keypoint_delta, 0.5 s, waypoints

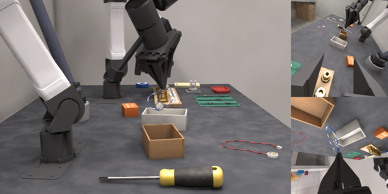R 36 134 813, 38 79 49, -80 0 61, 2. L 39 101 1161, 8 25 -96, -99 -10 -11, 75. Camera 258, 0 20 98, 100 1 0

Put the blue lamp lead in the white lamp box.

R488501575530506428553505435 L500500500
